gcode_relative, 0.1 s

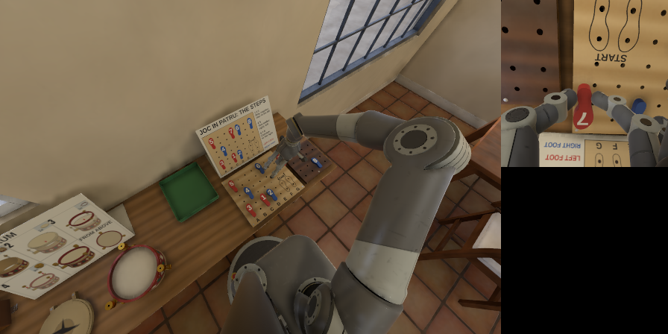R 377 483 887, -2 0 -100, -100 -5 2, 18, tips 0 -22 176, 30 109 169, 0 19 178, -30 109 169. Base. Head 56 62. Camera -24 210 1686, 26 38 -89, 83 -56 0

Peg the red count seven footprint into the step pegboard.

G91 G1 X-23.1 Y5.4 Z0.2 A0.0 B0.0 C0.0 S2.5
